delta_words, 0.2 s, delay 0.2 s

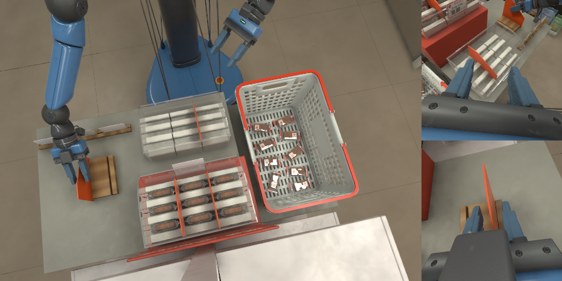R -427 952 135, 17 60 -79, -98 1 -20, 34. L 35 749 458, -57 54 -62, -71 6 70, 56. Base. Camera 1210, 0 96 27, 100 0 0

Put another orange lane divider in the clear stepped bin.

R right 0 tipaway 0 close 34 L right 0 B500500500
